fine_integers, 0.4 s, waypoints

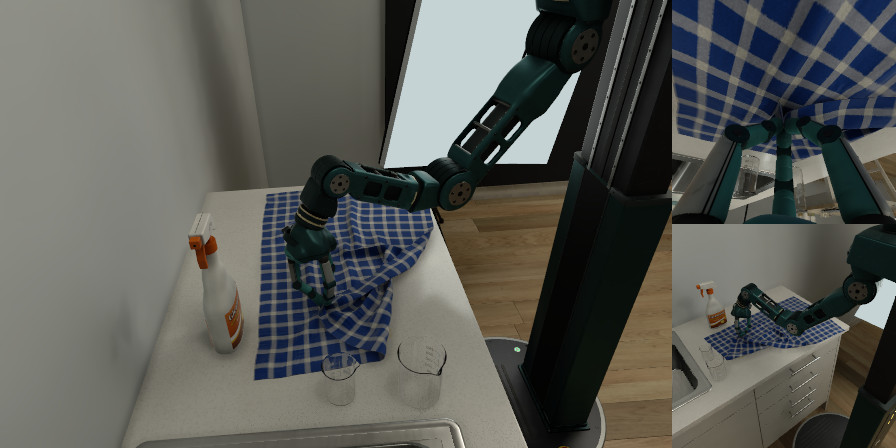R 570 225 42, -16 27 -95, -99 -5 15, 0, tips 0 -10 153, 8 5 152, -6 3 154. Camera 548 929 688, -1 -83 -56, -100 5 -5
56950,22546,4199,-21752,21045,4683,18,0,-964,15272,789,455,15194,-556,321,15351

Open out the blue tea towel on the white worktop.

56765,22710,4548,-21775,21047,4691,3293,0,1786,13501,-2275,-1324,12617,2594,-1550,12393
